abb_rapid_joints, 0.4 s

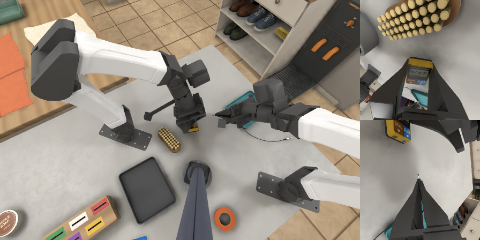R joints 47 -17 147 9 79 93, 223 -11 72, 30 61 -74, 56 52 65, 4. L joints 50 -14 137 41 65 -10, 149 93 41, -17 -46 -87, 86 37 -36, 39. Camera -101 21 624, 42 15 -90, 34 -94 0
T_ROB_R: MoveAbsJ [47.4,-17.5,147.5,8.6,79.1,93.5], vmax, fine, tool0;
T_ROB_R: g_MoveTo 4.3;
T_ROB_L: MoveAbsJ [49.8,-13.5,137.3,40.7,64.8,-9.5], vmax, fine, tool0;
T_ROB_L: g_MoveTo 39.1;

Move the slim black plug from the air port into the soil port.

T_ROB_R: MoveAbsJ [48.1,-17.5,147.4,8.6,76.1,95.6], vmax, fine, tool0;
T_ROB_R: g_MoveTo 0.0;
T_ROB_L: MoveAbsJ [46.5,-13.5,135.2,36.8,64.2,-14.4], vmax, fine, tool0;
T_ROB_L: g_MoveTo 29.1;
